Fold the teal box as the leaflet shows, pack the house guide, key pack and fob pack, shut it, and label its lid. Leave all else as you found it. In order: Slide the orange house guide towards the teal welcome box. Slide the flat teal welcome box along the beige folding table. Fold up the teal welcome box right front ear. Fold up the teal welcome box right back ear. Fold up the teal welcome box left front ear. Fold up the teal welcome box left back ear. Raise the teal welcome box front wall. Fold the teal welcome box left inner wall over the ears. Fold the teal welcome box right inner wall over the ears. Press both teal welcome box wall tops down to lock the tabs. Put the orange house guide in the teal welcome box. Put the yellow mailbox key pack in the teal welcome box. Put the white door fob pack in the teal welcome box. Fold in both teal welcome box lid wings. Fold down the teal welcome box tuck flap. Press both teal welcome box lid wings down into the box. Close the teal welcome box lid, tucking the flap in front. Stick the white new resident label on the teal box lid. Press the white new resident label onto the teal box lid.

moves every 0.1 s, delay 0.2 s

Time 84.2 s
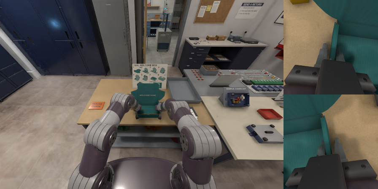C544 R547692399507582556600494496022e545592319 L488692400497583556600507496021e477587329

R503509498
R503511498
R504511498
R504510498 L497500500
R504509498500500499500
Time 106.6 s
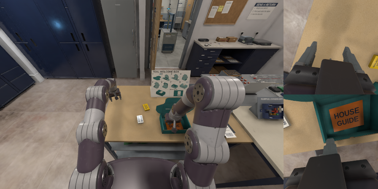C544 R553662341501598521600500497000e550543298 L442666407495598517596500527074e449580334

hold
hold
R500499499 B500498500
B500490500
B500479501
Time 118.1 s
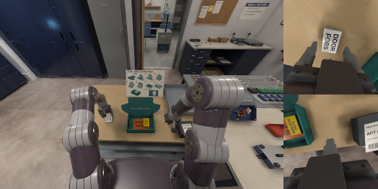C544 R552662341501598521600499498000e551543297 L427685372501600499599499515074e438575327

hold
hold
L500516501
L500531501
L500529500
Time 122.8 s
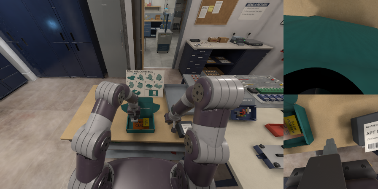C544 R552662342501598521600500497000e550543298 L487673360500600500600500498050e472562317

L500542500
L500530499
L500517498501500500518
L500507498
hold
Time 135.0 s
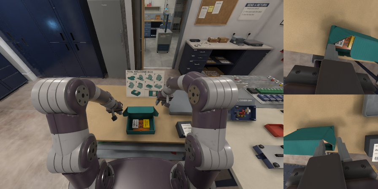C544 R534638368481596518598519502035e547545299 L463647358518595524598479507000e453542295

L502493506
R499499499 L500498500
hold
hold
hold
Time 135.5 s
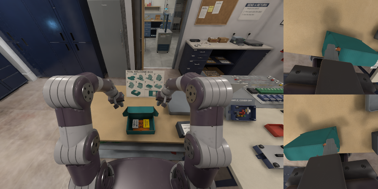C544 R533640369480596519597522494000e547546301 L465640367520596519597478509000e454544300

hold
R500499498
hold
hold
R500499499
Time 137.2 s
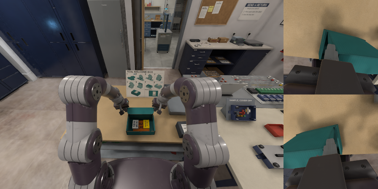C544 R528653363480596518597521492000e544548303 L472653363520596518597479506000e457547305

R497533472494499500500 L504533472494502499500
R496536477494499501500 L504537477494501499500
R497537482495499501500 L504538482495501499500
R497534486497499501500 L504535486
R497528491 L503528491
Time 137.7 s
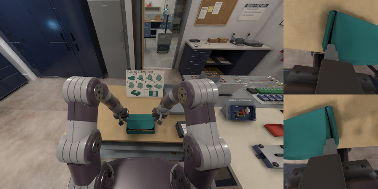C544 R528664350481598511598520492000e543551307 L472664350520597511598479506000e457550309

R502516495 L498516495
R511502498 L489502497
R516487500 L484487499
R515474501 L485474501
R512467502 L488466502
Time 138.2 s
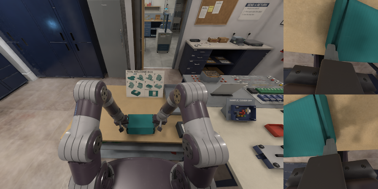C544 R530677345480598507598520492000e544558310 L470678344521598507598479506000e457557314

R511465503 L489464502
R507465500501492498540 L495478501501501496500
R501465495504478494540 L506503498504502489500
R495466492506467491540 L513521496507502484500
R493467490507463490540 L515527494508502482500
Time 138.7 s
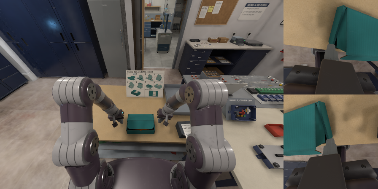C544 R536661346480598507598520496012e547548301 L464663346523597508597476506000e452548305

R487474492507463490500 L511521496508501485500
R478487497507463490500 L505510498
R471497501506463490500
R469501503506464491500
R469500502507464491500
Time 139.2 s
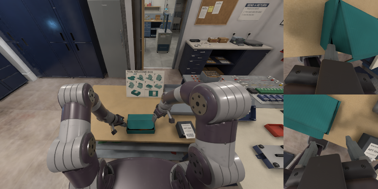C544 R530647343492599511582500557080e543541289 L470673345546587517588453499000e447558311

R469500501507464491500
R468500501507464491500 L501499498
R468500502507464492500
R476500501505472494500
R489499500503486497500
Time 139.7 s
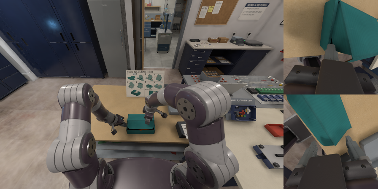C544 R514648345500598520527481595080e535543289 L471673344546587517588453500000e447558310

R498499499
hold
hold
hold
hold
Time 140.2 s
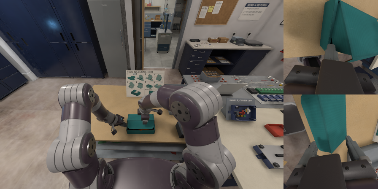C544 R507648346500597524500476597080e532543289 L471673344546587517588453500000e447558310

R501499499
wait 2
R502510492 L501511499
R502522489500500500490 L502521499e498517516
R501529498 L502519500
R501530509501500500482 L501512499
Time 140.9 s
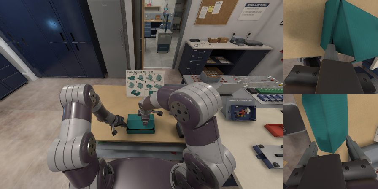C544 R508651344500597524501476597080e532543289 L471677345546587517588453500000e447559312

R501529511503500500500 L500507500
R501527508506500500496
R500520507508500500500
R499514506509500501500
R499510504509500501500
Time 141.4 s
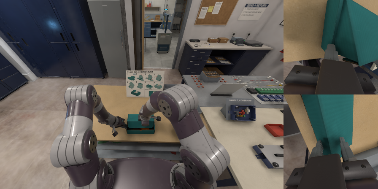C544 R508666348501596530500470596048e526552298 L471680345547586517588452500000e446563316

R500511502508500501505e503517488
R500515501506500500500
R500519498504500500522
R502517488498500500500
R505513479490500500506
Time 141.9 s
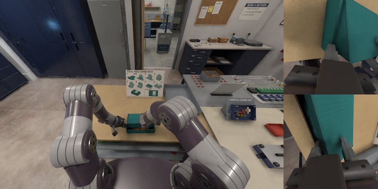C544 R508672349500591542501458591067e527560294 L471678345548586517588452500000e446562315

R505512480485500500500
R503512486483500500500
R501511491484500499500 L500507500
R501511494487500499500
R501509496492500500500
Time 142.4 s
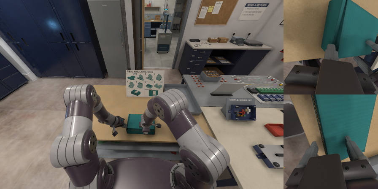C544 R509678341500597523501477597077e524559302 L471678345548586517588452499000e446562315

R501506497
hold
hold
R501477500 L490485500
R505456501499501500500 L482467500
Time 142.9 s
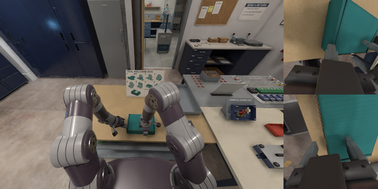C544 R509681340500599515500485599076e520558311 L471678345548586517588452500000e446562315

R522462506495503501500 L486469499
R541480512492505502464
R551491519499506504500
R553494522510506504500
R554494521517507502500
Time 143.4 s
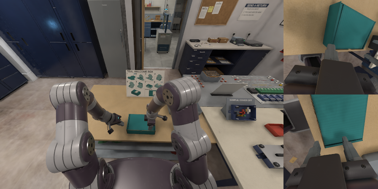C544 R520667344498600508506492599047e531550306 L466669345547587517588453500000e445555309

R553493520519507499500
R554493520518507498500
R556494521518507497500 L500499499
R558495520518507495500
R558495519518508494500
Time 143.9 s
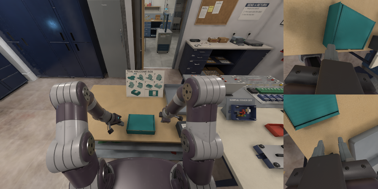C544 R543664353498594534516467593040e546547304 L466669344546587517588453500000e444555309

R557496516518509493500
R556495514518510492500
R556495509517511492500
R557495505517512491500
R557494499516512491500
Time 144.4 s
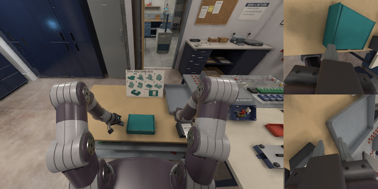C544 R575662363515577562524436573040e560551307 L466669344546587517588453500000e444555308

R557492494516513490500
R556491489516513490500
R552492483515512491500
R532500466511501494500
R510509450508488496500
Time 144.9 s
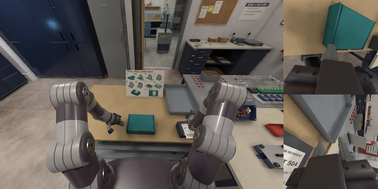C544 R601660361537556574526417549040e575559310 L466669344546587517588453500000e444555308

R499514441506481498500
R496515439505480499500
R488513440505479499500
R478509442505479498500
R469505445505479498500
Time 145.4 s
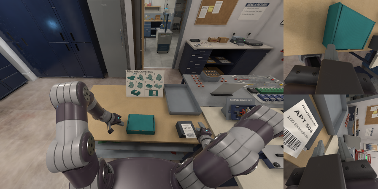C544 R606665335522541588512409540040e604572293 L466669344546587517588453500000e444555309

R465502452505480499500
R475500471503487499500
R490500489
R498500499500498500500 L499500501
hold
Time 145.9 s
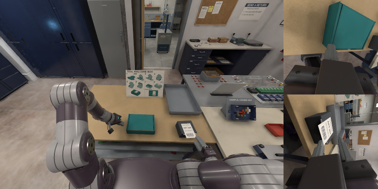C544 R593666314496534594498406534040e617581258 L466669345546587517588453499000e444555310

hold
hold
hold
R498500499 L498500499
hold
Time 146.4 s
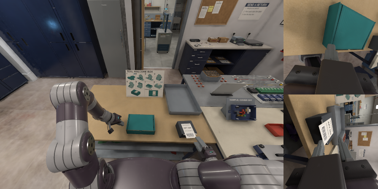C544 R593666313495534594498406534040e617581257 L466669345546587517588453500000e444555309

R498499500
hold
hold
hold
R497517507
R494532515
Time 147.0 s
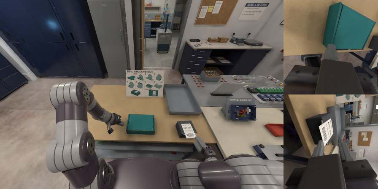C544 R593666313495534594498406534040e617582257 L466669345546587517588453500000e444555309

R494528523
R497514526500500500460
R498505518
R498501506
hold
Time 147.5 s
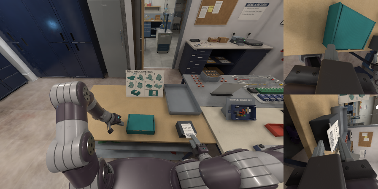C544 R591677322494534594498406534029e620594270 L465669345546587517588453500000e443555309

R498500498
R498492496
R499481492
R499465485
R501456486499501499500e477446481 L500498500
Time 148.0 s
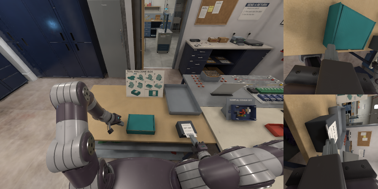C544 R591675324495532595499405532000e620593272 L466669344546587517588453500000e444555309

R508467511501506499500e474463515 L508496519499501500500
R514483540503512499500e475486550 L516494541498502500500
R515489557504516500500e472495572 L521493554497502500500e508504515
R510487560504517500500e461493575 L523493555497502499500e514515523
R503481557504517499500e446487570 L523492552497502499500e513518525
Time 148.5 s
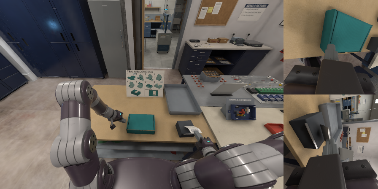C543 R595660328504532595501405532000e610575277 L470668353546587515588453499000e447556314

R497476554504517498500e437482560 L521491551497502500500e513520526
R495473553505518498500 L520491550498502500500e513525526
R491475551505516499500e458489525 L520492548498502499500e511527525
R472487539502508500500 L513495530
R452499525499500501500 L505498510
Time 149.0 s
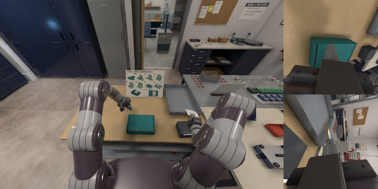C544 R598652356532527591508404525000e583568309 L481665380546588507589454498000e454566325

R440505515499494501500
R438506510499492500500 L499498498
R438506508498491500500
R438506506498491500500
R439505503498491501500
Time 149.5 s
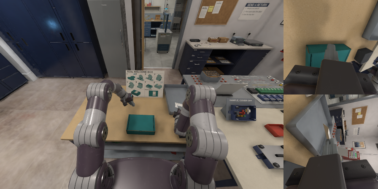C544 R579651369533526591509404525000e557567319 L485664387547588506588453498000e456571329

R439504500498492501500
R439502498498492501500
R438502497498491501500
R439501498498491501500
R439501498498491501500
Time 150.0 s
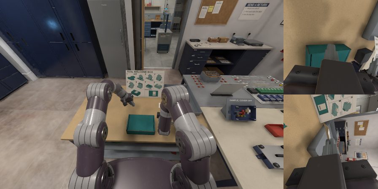C544 R546654372520530593505405529000e532568317 L485664387547588506588453498000e456571329

R439501498498491501500
R443501498498492500500 L500499499
R465500498499495500500
R487499498
hold
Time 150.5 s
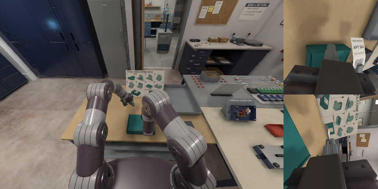C544 R514655372505533594502406533000e513567310 L485664388547588506588453498000e456571329

hold
R502499500
hold
L501498499
hold
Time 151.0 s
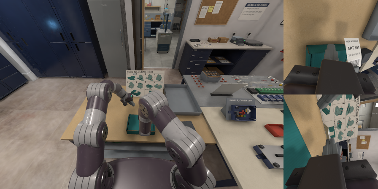C544 R508655372502534594501406534000e512567309 L485664388547588506588453498000e456571329

hold
L501499499
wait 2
L501499499 B496501499
B484504497
B469508494
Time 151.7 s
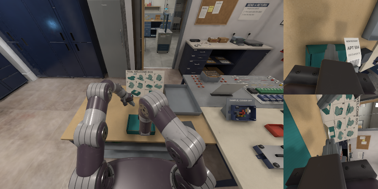C544 R508655372502534594501406534000e512567309 L485664388547588506588453498000e456571329

B456510492
B452511491
B455511492
B467508494
B484504497
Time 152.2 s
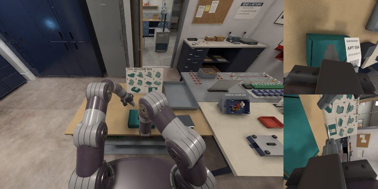C544 R508655371502533594501406533000e512567308 L486663387547588506588453498000e456570328

hold
hold
hold
R500497496500499500500
hold
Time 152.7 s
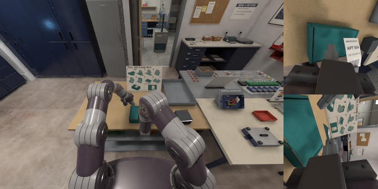C544 R508655372502534594501406534000e512568309 L486664388547588506588453498000e456572329

R500498497
hold
hold
hold
hold
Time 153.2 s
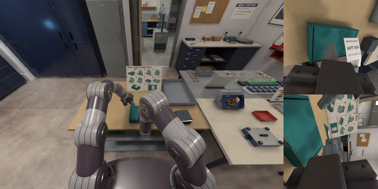C544 R508655372502534594500406534000e513567309 L486664388547588506588453498000e456571329

R500517498
R500534498500501500500
R500533498
R500523496 L504500500
R501518492 L525503499499501499500
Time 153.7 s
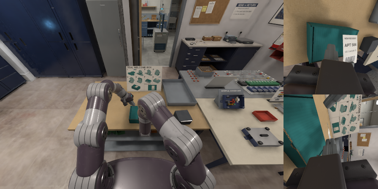C544 R508662372502534594501406534000e510574312 L486664388547588506588453498000e456571329

R502518490 L547507498498502498500
R502517492 L558510498497502498500
R501515494 L556512499497501498500
R500509496 L536520500
L514527501
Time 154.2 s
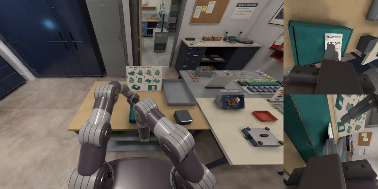C544 R508672370503534594501406534000e506585315 L498666388549587503587451497000e464575331

L502523501
L499514500
L500509499
R501499498500500500515 L500508498
R501497499 L501506499
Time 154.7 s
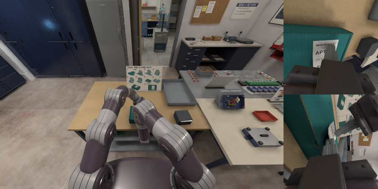C544 R508676368503534594501406534000e504587315 L510677388550587501587450498000e470585334

R501495496
R500494486
R500493475 L501503498
R500481470 L500496496
R504471473500500500535 L500489493
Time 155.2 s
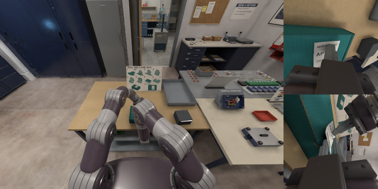C544 R508674366503534594501406534015e504586314 L510679389550586501586450498000e470586335

R521471486496500500500 L501489486
R541478500491500500500 L501494481
R552482509488500500500 L501503486
R554483511488500501500 L501508494
R553482510489501500500e566462493 L501509498
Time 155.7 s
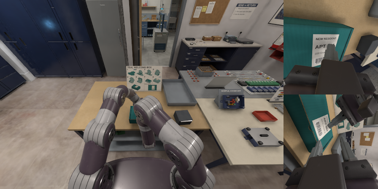C544 R516663357502540591501409540050e511571308 L510676384550587501587450498000e470580332

R549482508490501500500e559466481 L500507498
R531488503493500500500 L499496494
L499488490
L499489486
R498499500 L499496482
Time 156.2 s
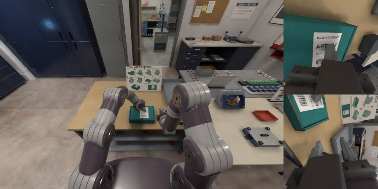C544 R540654361501557582502418557050e540553304 L510678381550587501587450498000e469580332

L499503486
L500507493
L500509498
L500507499500501500500
L500497496
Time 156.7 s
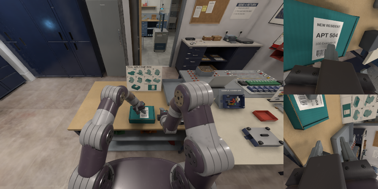C544 R540654361501557582502418557050e540552304 L510677375550587501587450498000e469576329

L500488492
L500488486
L500495481
L500503486
L499508494
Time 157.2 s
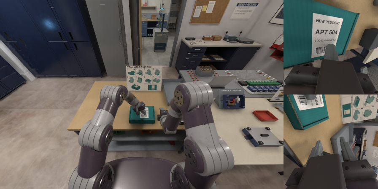C544 R540654361501557582502418557050e540553304 L510675372550587501587450498000e469573327

L499510498
L500508499
L500505498
hold
hold
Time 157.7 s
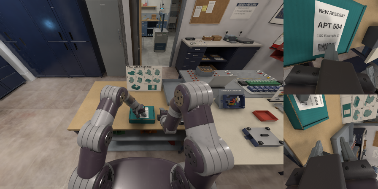C544 R540654361501557582502418557050e540553304 L510678369550587501587450498000e470574327

hold
L500486498
L496471498500500500540
L477468497502499502540
L456476494504498504540
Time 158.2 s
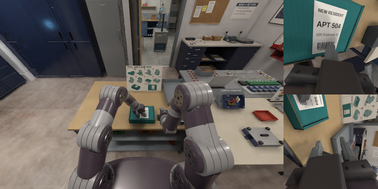C544 R540654361501557582502418557050e540553304 L510675368550587501587450498000e470573326

L446482493504498505520
L444483494504498505500e474478486
Re500501498 L444483494504498505500e474478487
L444483494505498505500e475481485
L444484493505497506500
